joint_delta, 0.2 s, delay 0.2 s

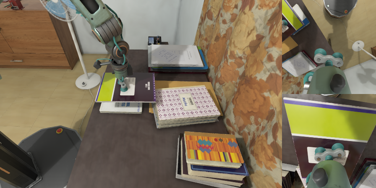R joints 129 3 -19 109 -13 -19 14, 496 -358 112, 1 -1 -100, 39 92 0, 0. L joints 134 -9 56 77 58 -52 -3, 527 -46 333, 0 0 -100, 0 100 0, 40. Torso joints 671. Camera 213 -802 590, 46 53 -71, 74 -67 -2

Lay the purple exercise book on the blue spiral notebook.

R414490543507518590543500 L500502502503500502501500
